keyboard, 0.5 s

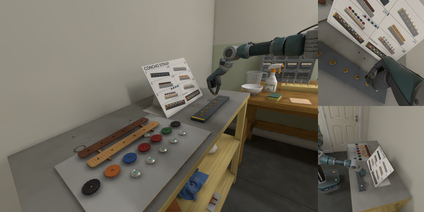R 303 272 819, 12 99 -11, -75 16 64, 0, tips 16 39 124, 17 56 125, 7 44 66, -10 42 59, -22 40 53. Base. Camera 352, -3 37 93, 100 9 0

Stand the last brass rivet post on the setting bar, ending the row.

> d55 f26 w54
